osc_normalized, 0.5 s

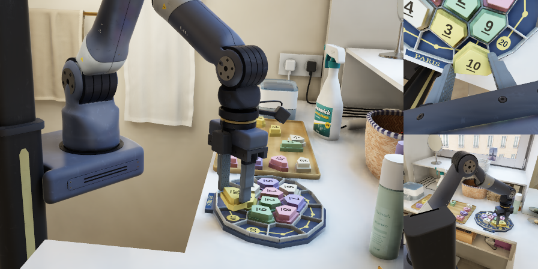R 14 -507 66, 0 0 -100, -21 -98 0, 51. Base. Camera -629 -1000 414, 71 64 -29, 68 -74 4

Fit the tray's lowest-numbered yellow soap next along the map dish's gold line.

[-0.001, 0.004, -0.085, 0.000, 0.000, 0.000, 0.16, 0.000, 0.000, 0.000]
